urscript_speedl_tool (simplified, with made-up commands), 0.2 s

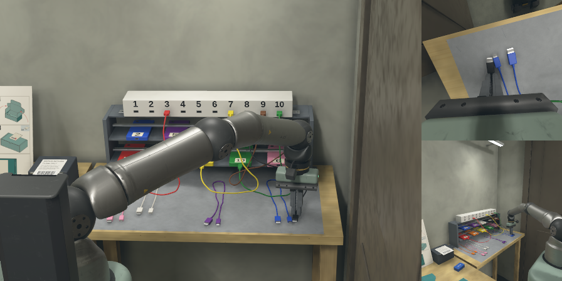R 206 964 1691, -1 100 -7, -97 0 22, 4. Camera 978, -1 40 91, 100 3 0

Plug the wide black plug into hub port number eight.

speedl(in_tool([0.018, 0.026, -0.047, -0.01, 0.01, 0.05]), a=5)
rq_move(254)
